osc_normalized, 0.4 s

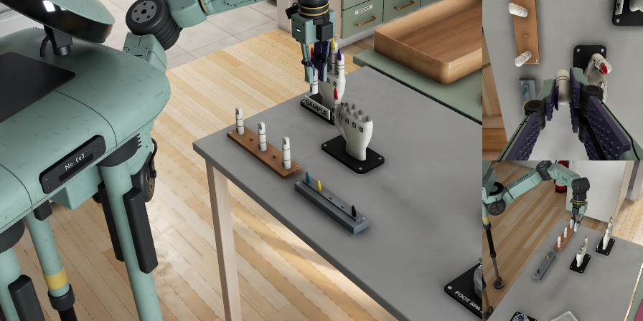R 712 -139 229, 0 1 -100, 94 -33 -1, 15. Base. Camera -509 -884 1034, 63 51 -59, 58 -81 -7

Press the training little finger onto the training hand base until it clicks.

[0.139, -0.553, -0.050, 0.000, 0.000, 0.000, 0.87, 0.000, 0.000, 0.000]
